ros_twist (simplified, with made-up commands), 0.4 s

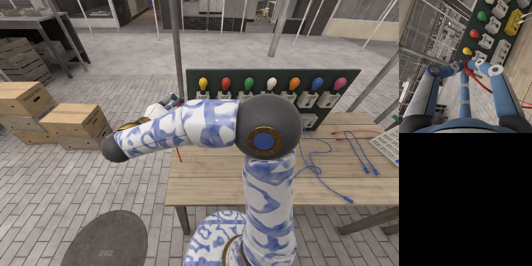R 471 224 461, 87 -49 -10, -9 5 -99, 12, tips 0 -11 145, 13 6 146, -15 6 146. Base. Head 0 46. Camera 21 151 775, 70 0 -72, 0 -100 0

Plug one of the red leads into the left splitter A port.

twist: {linear: {x: 0.038, y: -0.002, z: -0.024}, angular: {x: 0.02, y: 0.04, z: 0.04}}
gripper: {position: 0.000}
thumb: {thumb_x: 0.000, thumb_y: -0.001, thumb_z: 0.003}
index: {index_x: 0.000, index_y: 0.000, index_z: 0.000}
middle: {middle_x: 0.000, middle_y: 0.000, middle_z: 0.000}
cmd_vel: {linear: {x: 0.000, y: 0.000}, angular: {z: 0.000}}
head: {pan: 0.00, tilt: 0.00}
